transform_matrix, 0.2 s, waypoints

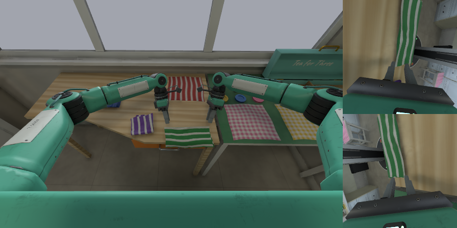R 554 -203 803, -53 20 -83, 84 1 -54, 27. L 553 20 799, -52 -20 -83, -85 5 53, 26. Base. Head 0 52. Camera 132 -1 1395, 61 0 -79, 0 -100 0
right matrix: 0.094 0.845 -0.527 0.554 0.980 0.015 0.199 -0.203 0.176 -0.535 -0.826 0.803; gripper: 0.027
left matrix: 0.069 -0.849 -0.523 0.553 -0.978 0.046 -0.205 0.020 0.198 0.526 -0.827 0.799; gripper: 0.026
base: 0.000 0.000 0.000
head: -0.002 0.907

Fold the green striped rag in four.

right matrix: 0.082 0.879 -0.469 0.548 0.981 0.011 0.192 -0.204 0.174 -0.476 -0.862 0.815
left matrix: -0.004 -0.895 -0.445 0.553 -0.976 0.100 -0.194 0.017 0.218 0.434 -0.874 0.808; gripper: 0.029
